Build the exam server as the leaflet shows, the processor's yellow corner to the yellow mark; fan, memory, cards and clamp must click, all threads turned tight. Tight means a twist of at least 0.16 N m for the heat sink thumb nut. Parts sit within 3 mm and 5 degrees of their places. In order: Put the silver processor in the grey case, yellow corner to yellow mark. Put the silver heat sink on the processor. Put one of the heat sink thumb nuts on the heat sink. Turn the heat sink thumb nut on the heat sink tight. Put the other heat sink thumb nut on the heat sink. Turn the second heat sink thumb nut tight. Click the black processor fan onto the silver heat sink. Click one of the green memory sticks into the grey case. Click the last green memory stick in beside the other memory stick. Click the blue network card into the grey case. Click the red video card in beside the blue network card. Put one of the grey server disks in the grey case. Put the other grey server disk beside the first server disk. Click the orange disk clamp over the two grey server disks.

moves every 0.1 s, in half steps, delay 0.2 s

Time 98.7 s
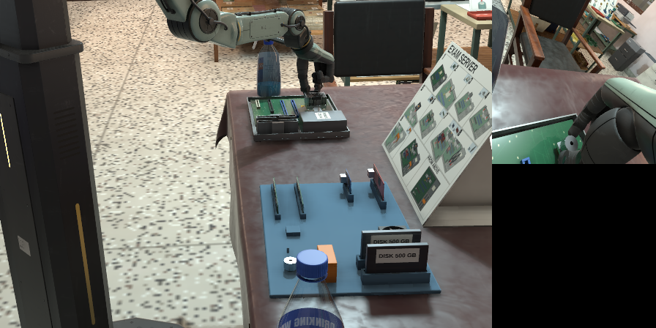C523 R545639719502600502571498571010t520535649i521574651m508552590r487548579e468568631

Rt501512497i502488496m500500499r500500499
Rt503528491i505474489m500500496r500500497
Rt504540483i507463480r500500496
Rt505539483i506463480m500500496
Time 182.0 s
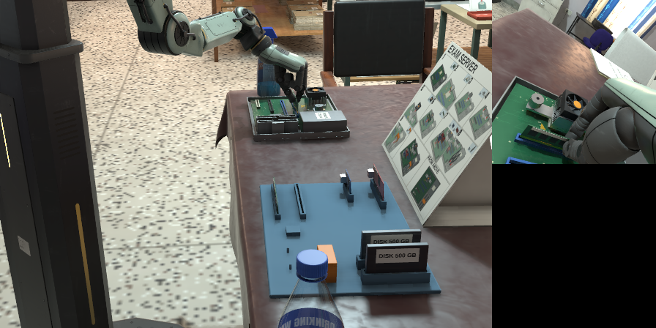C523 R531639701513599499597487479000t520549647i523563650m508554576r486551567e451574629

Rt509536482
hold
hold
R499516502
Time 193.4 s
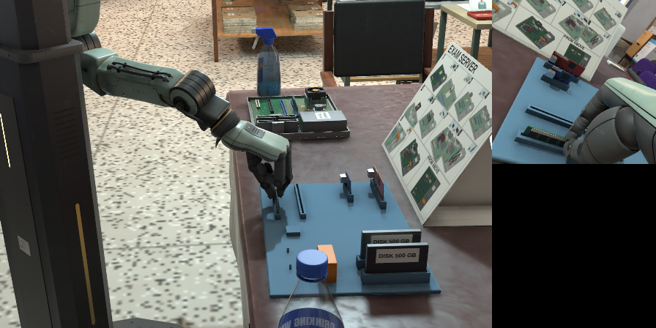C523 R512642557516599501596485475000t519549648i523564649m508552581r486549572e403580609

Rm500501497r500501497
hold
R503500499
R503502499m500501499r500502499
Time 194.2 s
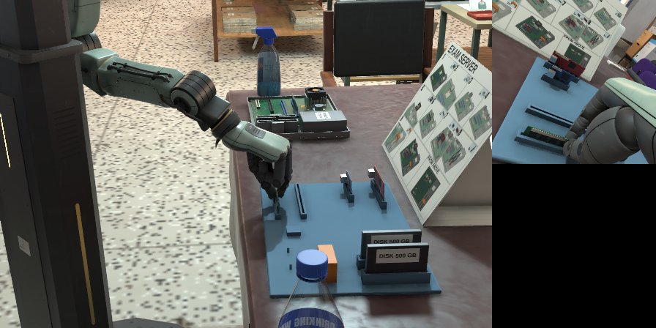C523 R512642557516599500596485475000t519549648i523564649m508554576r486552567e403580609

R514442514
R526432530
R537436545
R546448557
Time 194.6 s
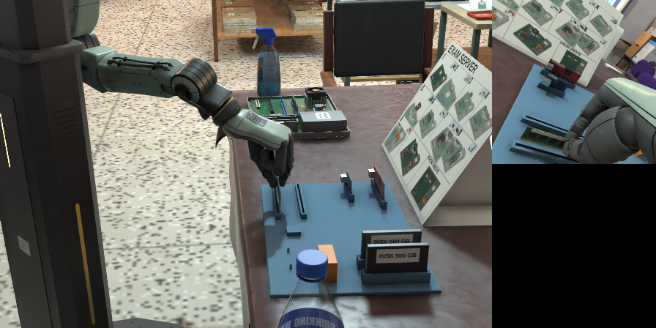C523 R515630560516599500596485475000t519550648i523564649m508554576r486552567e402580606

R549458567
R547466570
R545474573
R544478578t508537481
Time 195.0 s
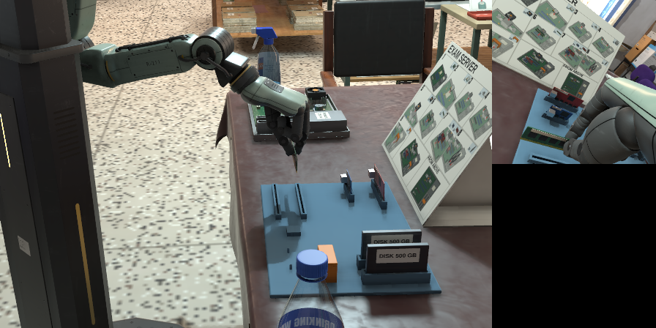C523 R525620574515599500596485475000t519550648i523564649m508554576r486552567e404581596

R542480581
R538484586
R537486592500496500500
R532488599
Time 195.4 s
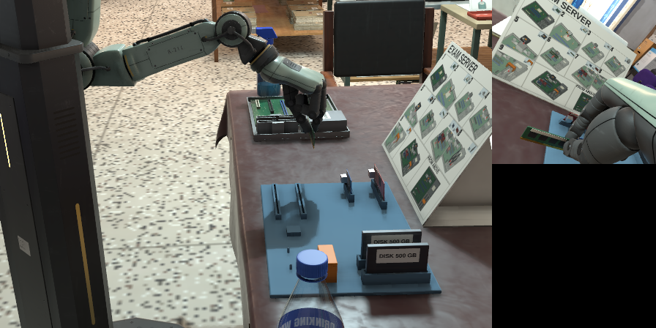C523 R535616592516599500595485474000t519550648i523564649m508554576r486552567e412583589

R528492601503498499500
R523496602
R519498604
R512500607
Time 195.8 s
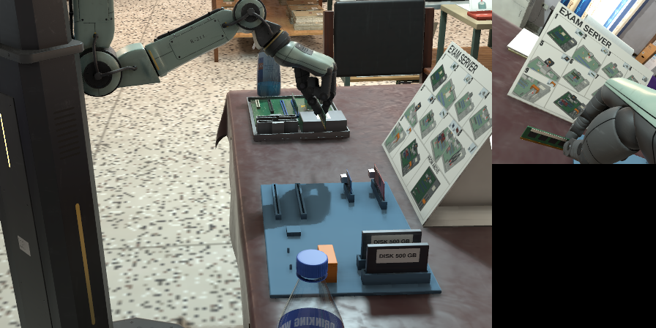C523 R541614612516599500596484476000t519550648i523564649m508554576r486552567e424585588

R508502607
R503506606
R496508606
R489510606502496501500
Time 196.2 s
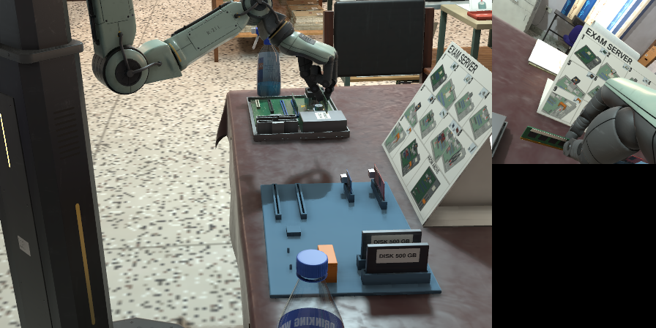C523 R543614639516599500596484476000t519550648i523564649m508554576r486552567e435584595

R486512604
R481514603t509537481
R477516602
R471520601
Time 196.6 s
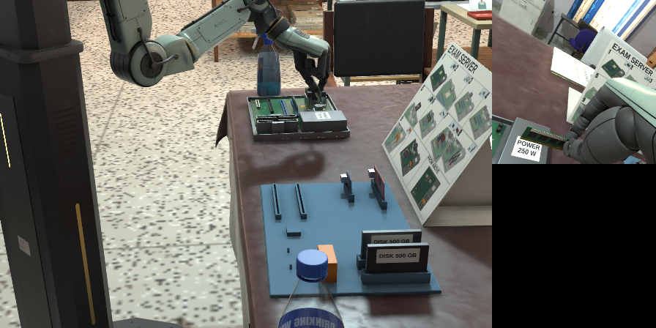C523 R540617663516599500596484477000t519550648i523564649m508554576r486552567e442583604

R466524597501498498500
R462528595
R457532592
R457538582
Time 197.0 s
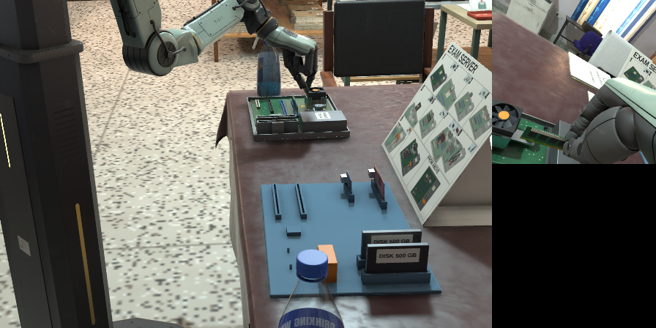C523 R534622682517599500596483478000t519549648i523564649m508554576r486552567e446580615

R460546570
R473544544
R485538519
R495522504
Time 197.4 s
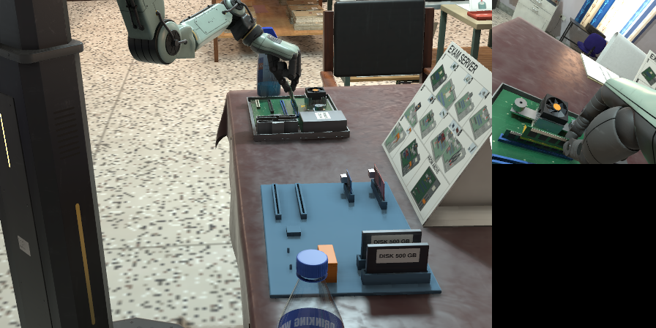C523 R525631699517599500596483478000t519549648i523564649m508554576r486552567e446577625

hold
R500500500
hold
hold
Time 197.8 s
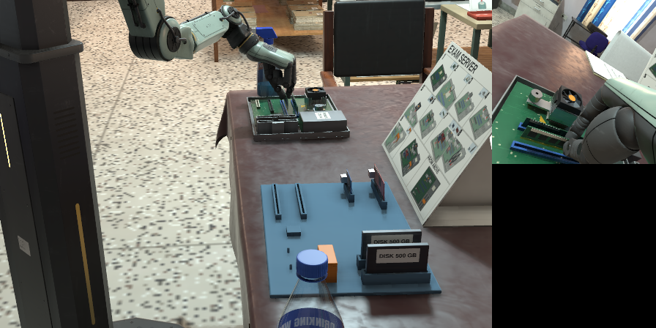C523 R524635700517599501596484478000t519549648i523564649m508554576r486552567e446577625

R500500500503498502500
R497502501505498503500
R498506499
R500510500502500501500
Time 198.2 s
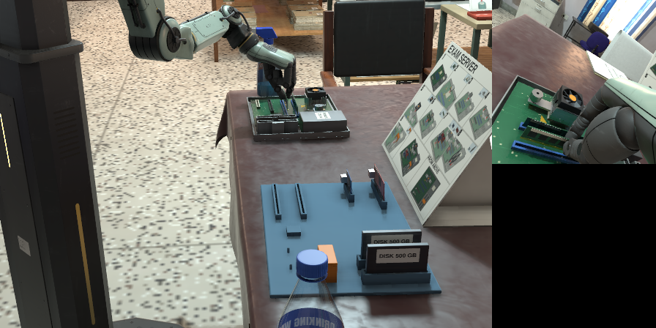C523 R523636701516599502597485478000t519549648i523564649m508554576r486552567e446577625

R500512500
R500512500
R500514500
R500512500
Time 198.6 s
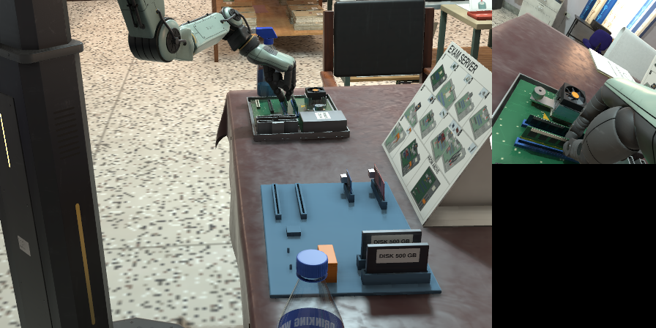C523 R523638701515599503597486478000t519549648i523564649m508554576r486552567e446577624

R500510500t510537480i507465480
R502508501
hold
hold
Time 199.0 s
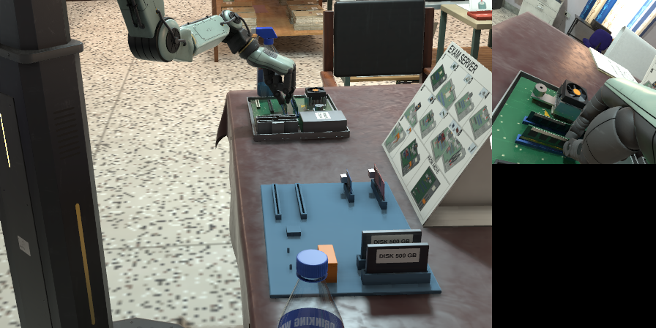C523 R523639701515599504597486478000t519550648i523564649m508554576r486552567e446577624

R499520502
R499532502497500501500
R499534502t506536481i507464479
R500532500
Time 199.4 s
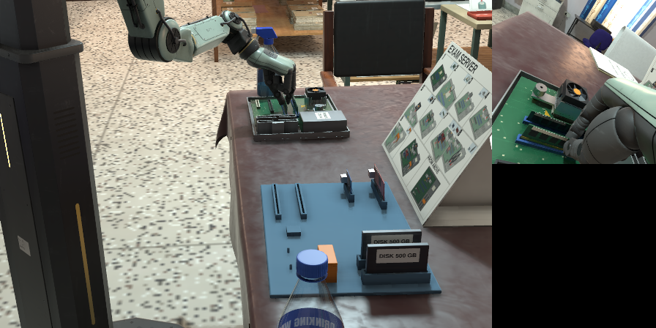C523 R523640701515599504597486478000t519551647i522565650m508554576r486552567e446577625

R500532500
R501530498
R501522498
R501514498
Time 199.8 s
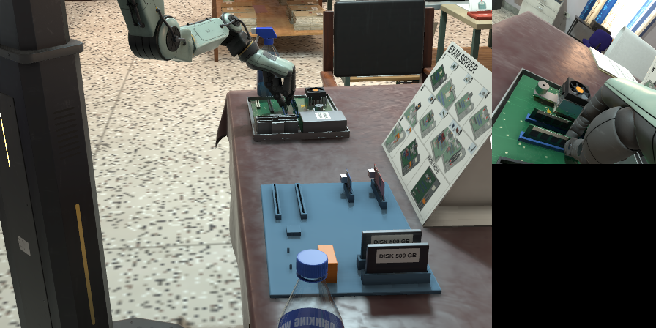C523 R523641701516599503597486478000t518552647i523565650m508554576r486552567e447577626

R501506498
R501500498
R501498498
hold
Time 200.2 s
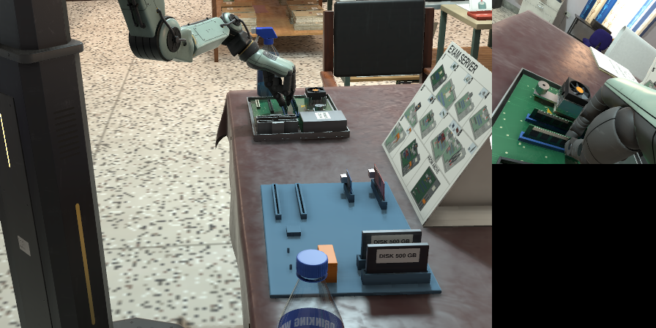C523 R523641701515599503597486478000t518551647i523565650m508554576r486552567e446577625

hold
R500504500t503519492i503480491
R500506500t499500500i500499500
Rt500499500i501500500
R499508497i501500500
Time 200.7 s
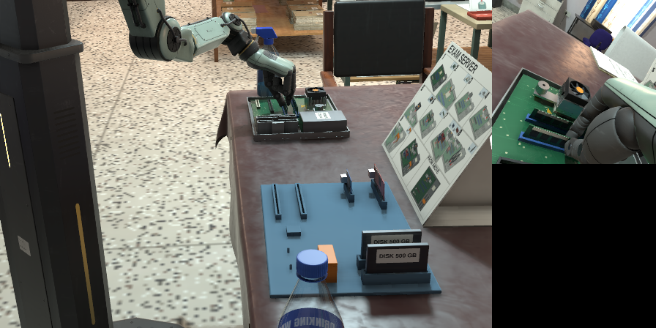C523 R523641701515599503597486478000t517551647i522566650m508554576r486552567e447577626

Rt501500500i500500499
Rt501500500i500501500
Rt501496500i499504500
hold
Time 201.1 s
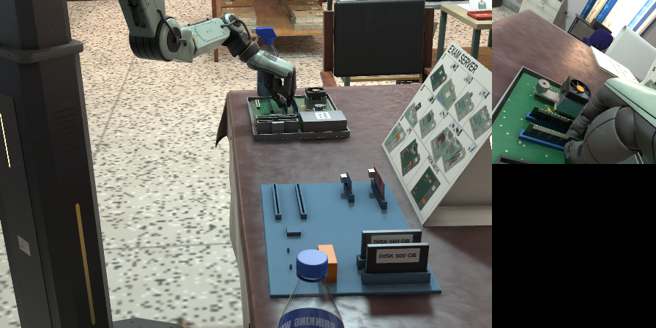C523 R523642701515599503597486478000t518548647i523568650m508554576r486552567e446577625

Rt501496499
Rt501496501m500501504r500498505
R500494500m500498508r500498506
R497490501t501497501m500499505r500499506
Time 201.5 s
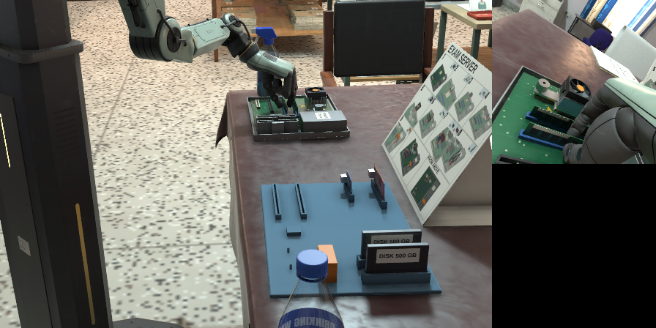C523 R523642701515599502597486478001t519543647i522571650m508554578r486551570e446577625

R497492501m500499507r500499507
R497494501m500500506r500499506
R496496499t500499501m500500506r500498505
R496500499
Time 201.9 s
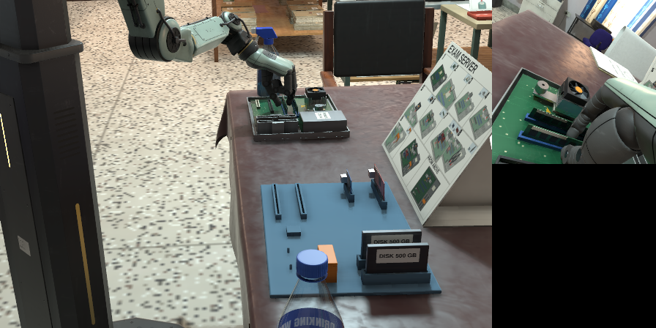C523 R522640701515599503597486478002t519541648i522571650m508553586r487549577e446577625

hold
Ri499500500
hold
hold
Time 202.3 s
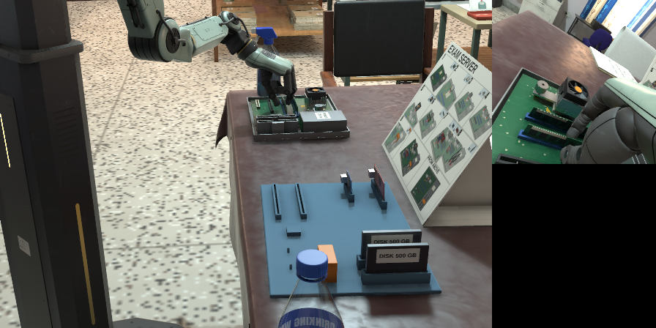C523 R522640701515599503597486478003t519540649i521572650m508553589r486548579e446577625

R502500501
R504500501
R504496501
R503490499
R503484499
R500482500
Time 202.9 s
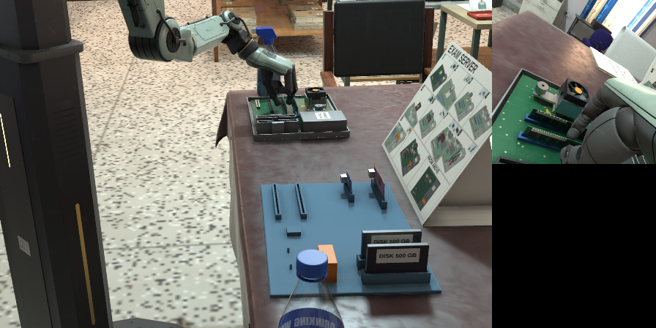C523 R523639701515599503597486479003t519540649i521572650m508553589r486548579e446577625

R500488500m500500501
hold
hold
R503506499498500499500
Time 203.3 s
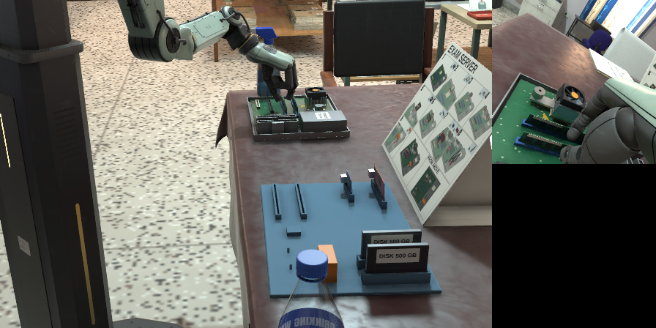C523 R523636701515599503597486478003t519540649i521572650m508553590r486548579e446577625

R504512498497500498500
R503516499
R500514500
R500510500
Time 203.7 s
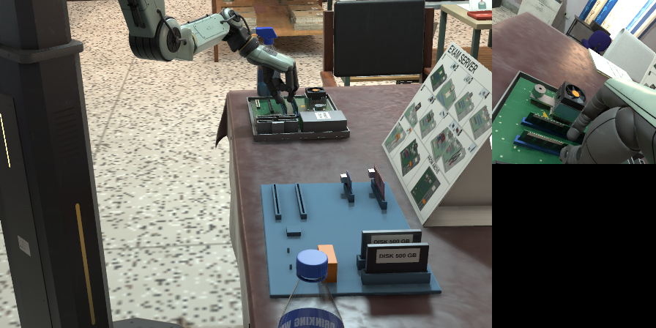C523 R523639701516599501597485479003t519540649i521572650m508553590r486548579e446577626

hold
hold
Rt500503500i500498500
Rt500506500i500495500
Rt500506500i501495500
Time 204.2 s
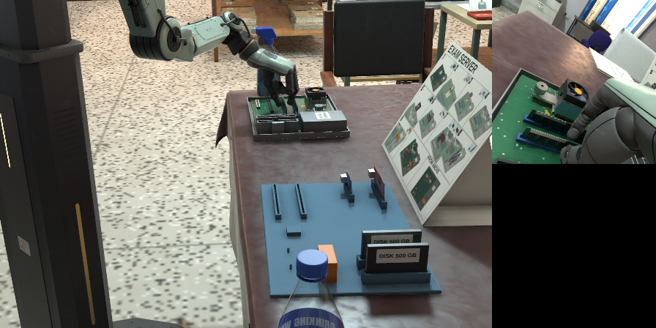C523 R523640701516599501597485479001t519542649i521571650m508553590r486548579e446577626

Rt500506500i501494500
Rt500501500i501494500
Rt501510496i501491496m500500499r500500499
Rt503523490i504479490m500499496r500500497
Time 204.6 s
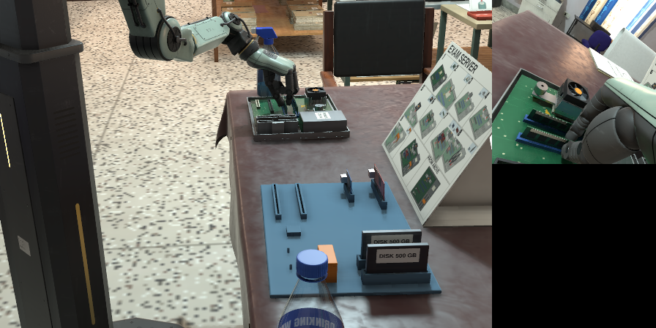C523 R523640701516599501597485479000t519546650i522566651m508553590r486548579e446577626

Rt504535483i506470483r500500496
Rt504534484i505470484m500500496
Rt505536482i504466481m500500496r500500497
Rt506537481i506465480m500500496r500500497
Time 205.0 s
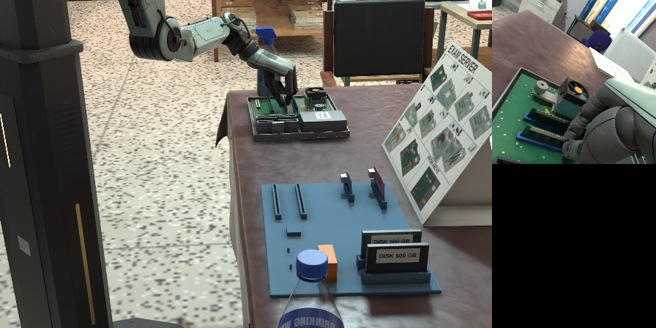C523 R523640701515599501597485479000t519549648i524563649m508552586r487548576e446577626

Rm500500496r500500497
Rm500500496r500501497
Rt507537481m500500496r500501497
R501494498
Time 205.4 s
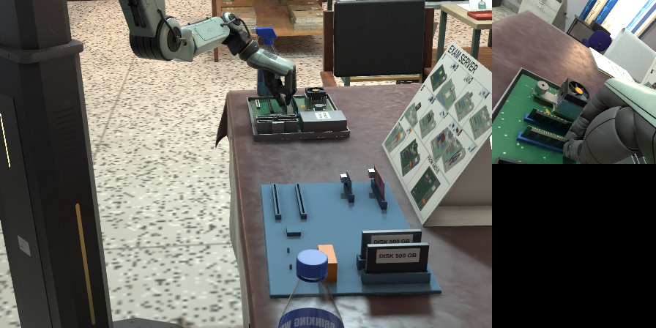C523 R523640701515599501597485479000t518549648i523563649m508552580r487548572e446577626

R501492498m500501497r500501497
hold
hold
R499494497m500501499r500502499
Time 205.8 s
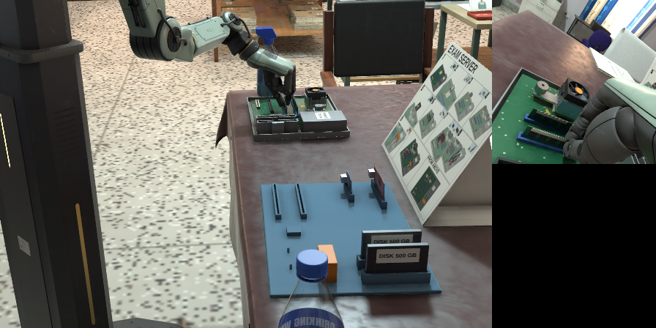C523 R523640701515599501597485479000t518549648i523563649m508553576r486550569e446577626

R498496499t506529487i505473486r500501499
Rt502510496i502490496r500500501
Rt500499500i500501500m500499501r500499501
hold
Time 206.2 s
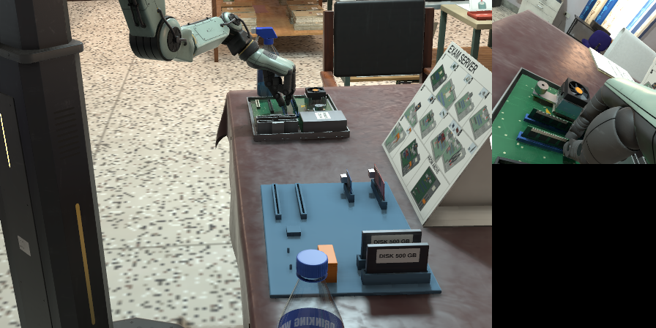C523 R523640701516599501597485479000t519548648i523564650m508554576r486551568e446577626

Rt500499500
Ri500500499
Rt500498500i499502500
Rt501495500i499506500m500500502r500499503
Rt501495500i499507500m500497505r500499506
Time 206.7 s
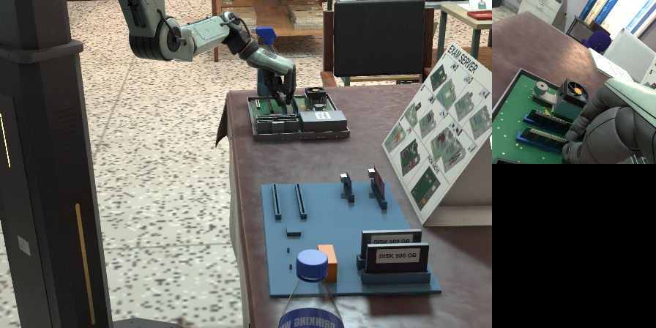C523 R523640701516599501597485479000t518545648i523566649m508553577r486550569e446577626

Ri499504500m500499508r500498507
Rm500500505r500499507
Rm500500503
Rm500500503r500500503
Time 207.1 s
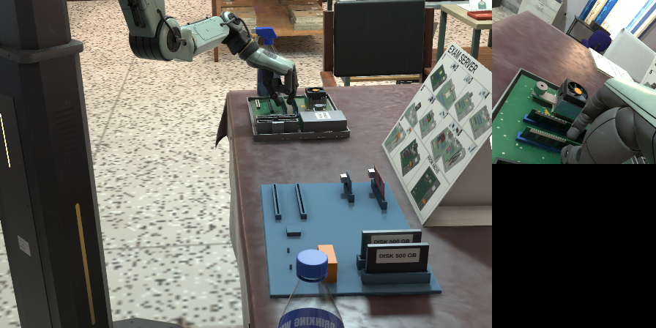C523 R523640701516599501597485479003t519540648i521572650m508552584r487548576e446577625

hold
Rm499500503r500500501
Rm499500503
Rm500501502
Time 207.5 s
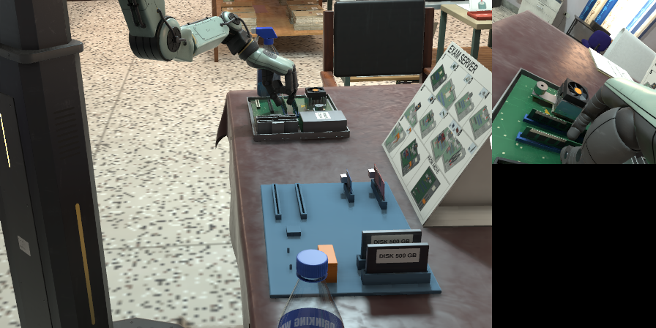C523 R523640701516599501597485479002t519540648i521572650m508551587r487548579e446577625

R501498498m500501502
R501482498
R502464494t500499500i500501500
R507460468
R513468438
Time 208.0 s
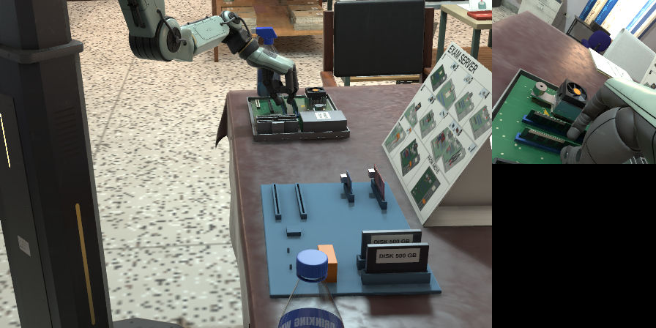C523 R523637700516599501597485479003t519540648i521572650m508552590r487548579e446577625

R517476415500502500500i500501501
R520482402
R521486398
R521490398
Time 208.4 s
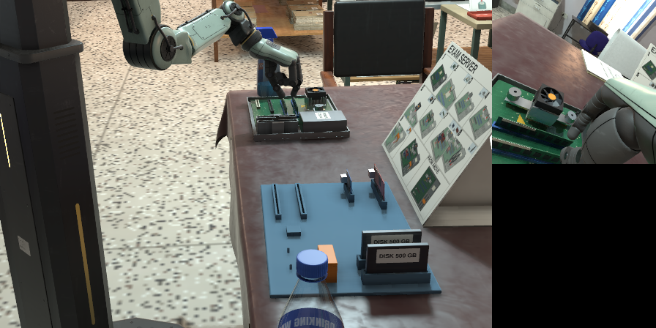C523 R526630686515599502596485478004t519539648i521573650m508552590r487548579e442582611

R521492398
R521494398498502499500
R521494398
R521496398
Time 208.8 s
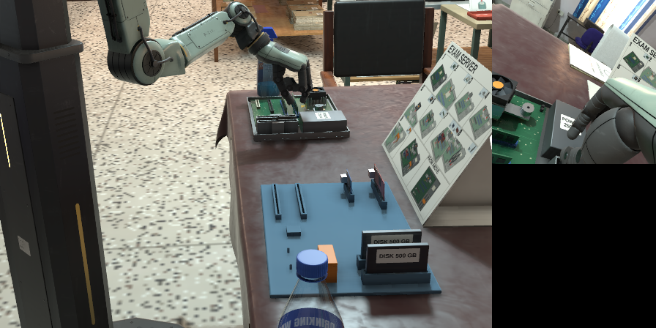C523 R531628660515599502596486478005t519540648i521573651m508552590r487548579e436584597

R521498398500502500500
R521498398
R521498398497502501500
R521498398
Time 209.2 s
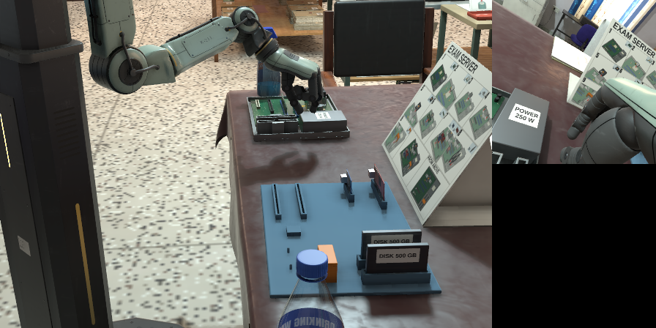C523 R536627640515599502596486477005t519540648i521573651m508552590r487548579e428585589

R519500400498502499500
R519500400
R521502398
R521502398498502499500
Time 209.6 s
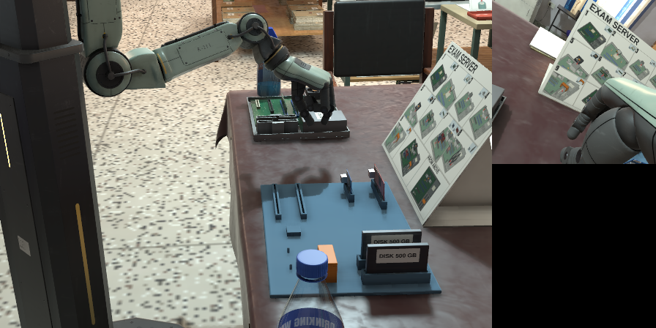C523 R541627614514599501596487477005t519540648i521573651m508552590r487548579e422584588

R521502398
R522502399
R522504399
R522506399
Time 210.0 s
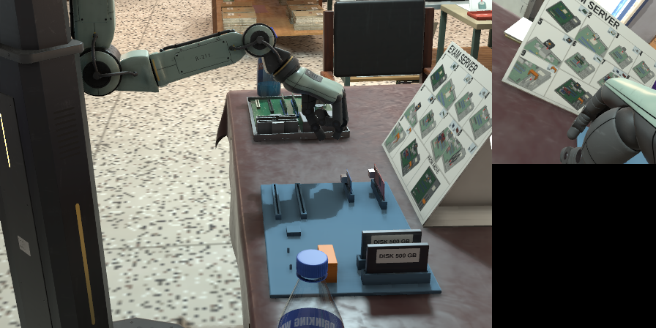C523 R545627594514599501596487476005t519540648i521573651m508552590r487548579e421584590

R519508404
R517510415497502501500
R513514441
R507518468
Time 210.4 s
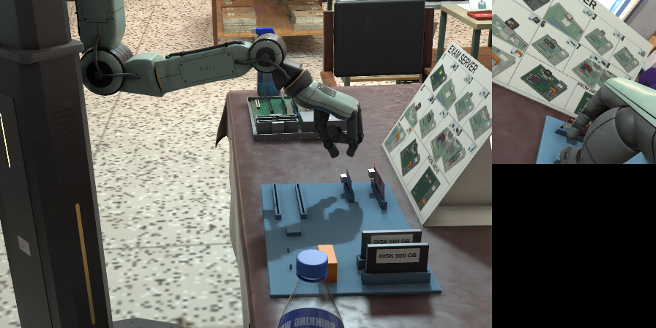C523 R549628572514599501596486476005t519540648i521573651m508552590r487548579e428585591

R502512487500502500500
hold
hold
hold
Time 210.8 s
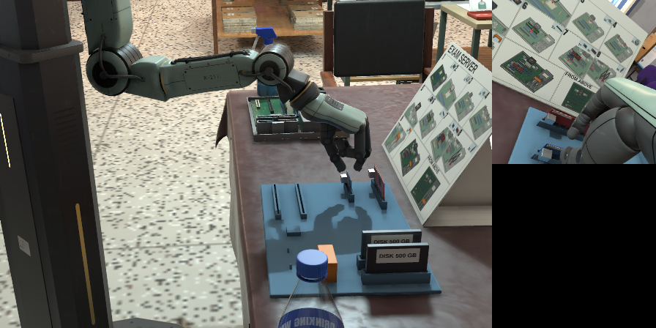C523 R550631565514599501596487475005t519540648i521573651m508552590r487548579e429585590

R502514501
R503526499
R501528498
R500524500
